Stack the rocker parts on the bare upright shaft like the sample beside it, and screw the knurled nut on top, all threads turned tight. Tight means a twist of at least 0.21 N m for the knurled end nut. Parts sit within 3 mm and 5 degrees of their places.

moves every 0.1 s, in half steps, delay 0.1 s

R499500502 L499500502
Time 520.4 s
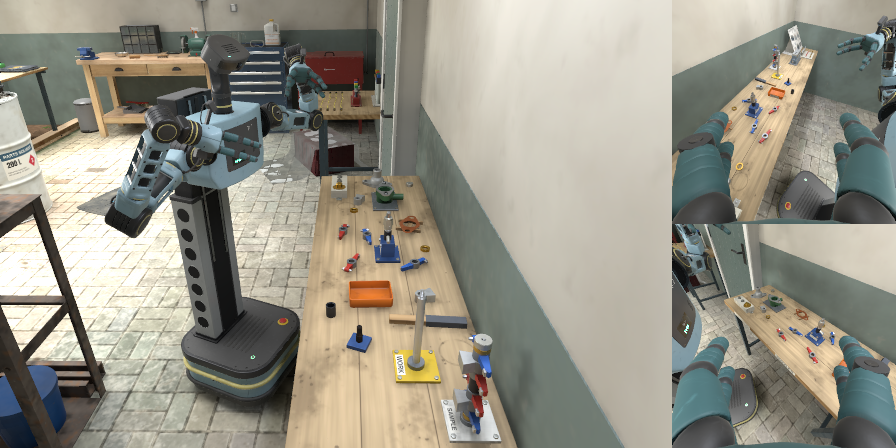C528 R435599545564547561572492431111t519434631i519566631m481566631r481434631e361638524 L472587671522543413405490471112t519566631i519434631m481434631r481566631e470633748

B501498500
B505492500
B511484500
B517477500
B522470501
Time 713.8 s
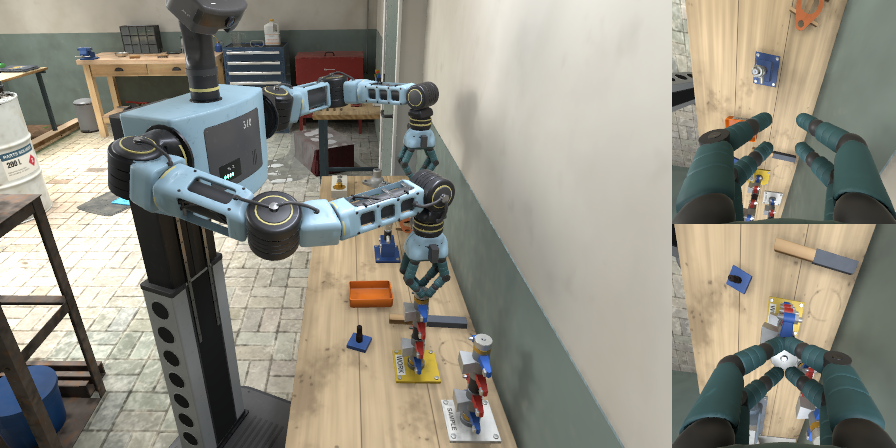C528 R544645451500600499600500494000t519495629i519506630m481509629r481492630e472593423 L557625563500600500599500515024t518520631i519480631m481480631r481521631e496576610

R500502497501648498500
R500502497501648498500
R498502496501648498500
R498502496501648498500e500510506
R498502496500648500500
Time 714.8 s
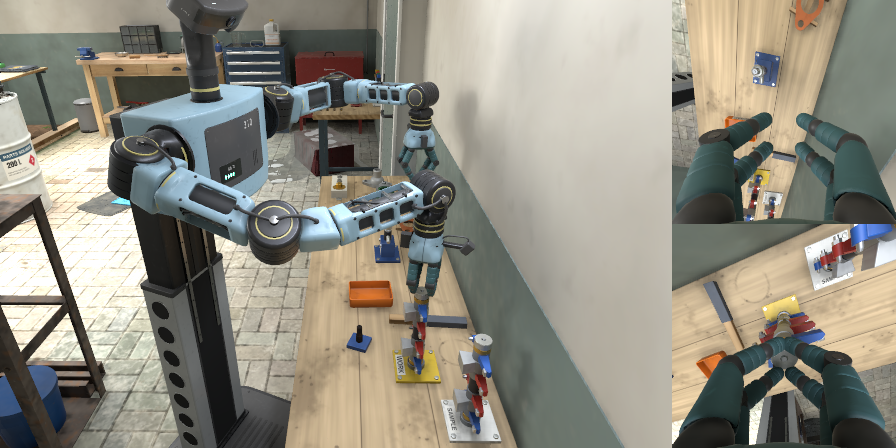C528 R544645450500600500453500412000t519494629i519506629m481509629r481492629e471598426 L557625563500600500599500515024t518520631i519480631m481480631r481521631e496576610

Rt500486502i500515502m500512502r500487502
R497502497500512500500i500516502m500513502r500486502
Ri500508501r500493501
Ri500502500m500503500r500498500
Rm500499500r500501500
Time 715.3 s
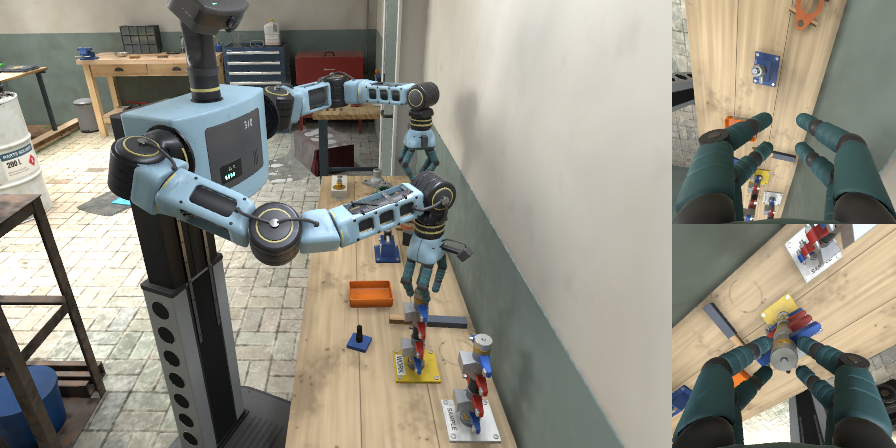C528 R544645450500600500441500419025t519480631i519522631m481522631r481479631e471599426 L557625563500600500599500515024t518520631i519480631m481480631r481521631e496576610

hold
R496498499500494500500i500499500
R498498499500470500500
R498498499500438500500
R497500500500402500500e501484493
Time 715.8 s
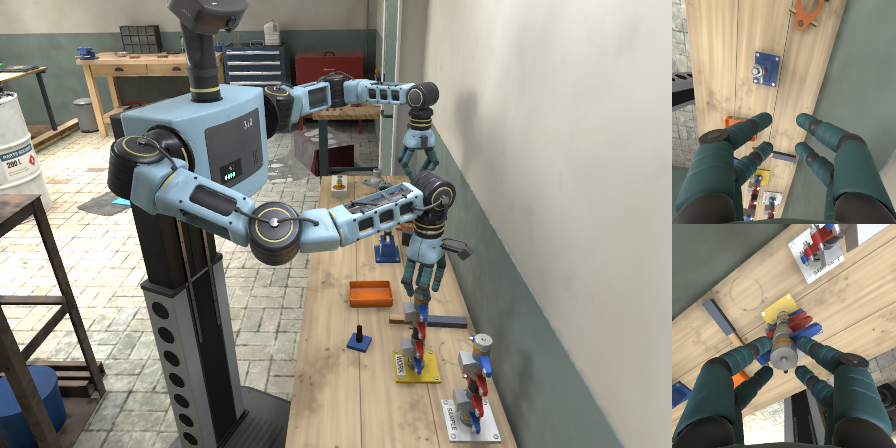C528 R544645450500600500454500411024t519480631i519520631m481520631r481480631e471598426 L557625563500600500599500515024t518520631i519480631m481480631r481521631e496576610

R496500499501376498500
R496498499501362498500
R495498496500356500500
R496498499500354500500
R497498500500352500500
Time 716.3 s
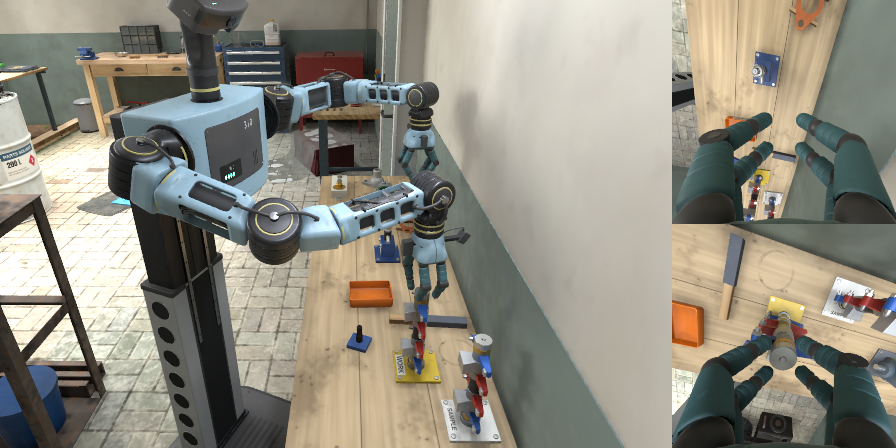C528 R544645450500600500537500407024t519480631i519520631m481520631r481480631e472596424 L557625563500600500599500515024t518520631i519480631m481480631r481521631e496576610

R497498500500352500500
R496498499500352500500e504484495
R497500497500354500500
R497498497500354500500
R496498499500354500500
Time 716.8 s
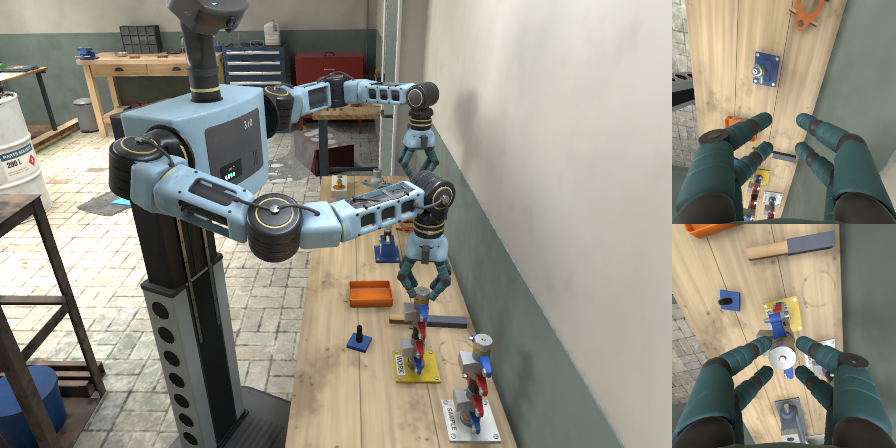C528 R544645450500600500600500498024t519480631i519520631m481520631r481480631e472593423 L557625563500600500599500515024t518520631i519480631m481480631r481521631e496576610

R496498499500352500500
R496500499500352500500e504484498
R497498500500352500500
R496498499500354500500
R496498499500354500500
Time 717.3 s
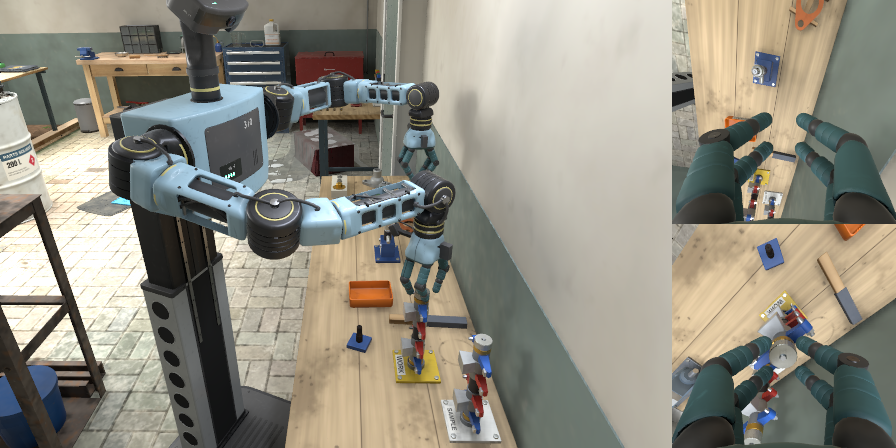C528 R544645450500600500550500586024t519480631i519520631m481520631r481480631e472591422 L557625563500600500599500515024t518520631i519480631m481480631r481521631e496575610

R497498497500354500500
R497498497500352500500
R496500499498352499500
R496500499498352499500e503490500
R496500499498354499500
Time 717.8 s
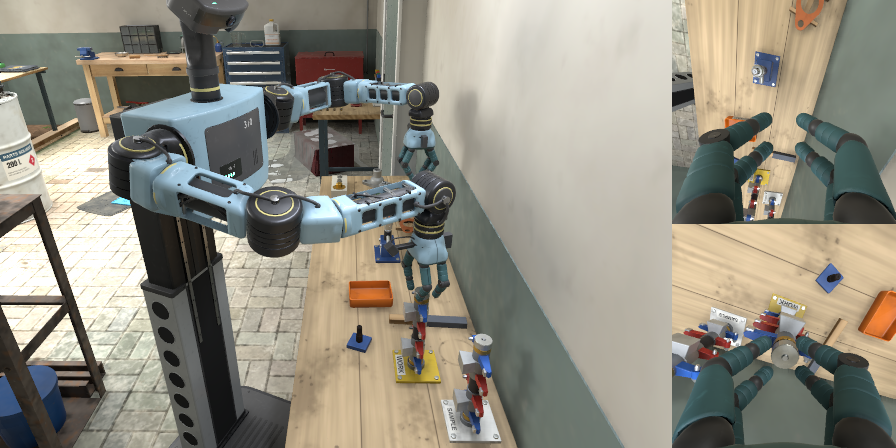C528 R544645450500600500458500591024t519480631i519520631m481520631r481480631e472590421 L557625563500600500599500515024t518520631i519480631m481480631r481521631e496575610

R496498499500354500500
R497498500500354500500
R497498500500356500500t500505500i500495500m500495500r500505500
R497498500498376499500
R496498499498404499500i500495500m500495500r500505500e504488501
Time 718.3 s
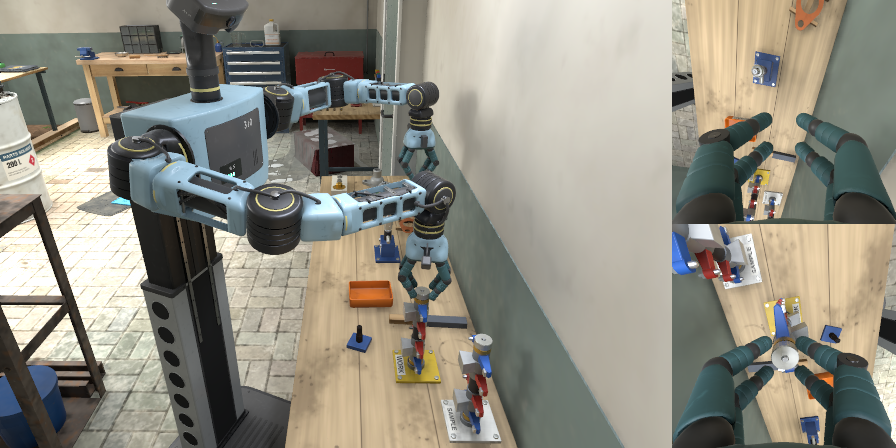C528 R544645450500600500400500501018t519483631i519517631m481517631r481483631e472588421 L557625563500600500599500515024t518520631i519480631m481480631r481521631e496576610

R496498499500440500500t500505500i500495500m500495500r500505500
R496498499500470500500t500505500i500495500m500495500r500505500
Ri500495500m500495500r500505500
Rt500505500i500495500m500500499r500505500
Rt500505500i500494500r500500499
